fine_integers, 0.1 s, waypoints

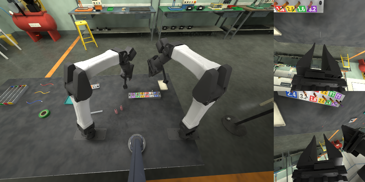R 408 -105 186, 31 46 -83, -52 81 25, 26. L 411 67 142, 42 -8 -90, 17 99 -1, 26. Head 0 52. Camera -85 0 638, 62 0 -79, 0 -100 0
40789,-10452,18589,-6590,25668,5351,2601,41060,6706,14199,2239,26939,-638,2614,-14,9077

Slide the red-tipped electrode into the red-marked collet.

40622,-12052,20303,-6132,25929,6550,2601,43789,5918,13597,2408,26825,-683,2614,1,9009
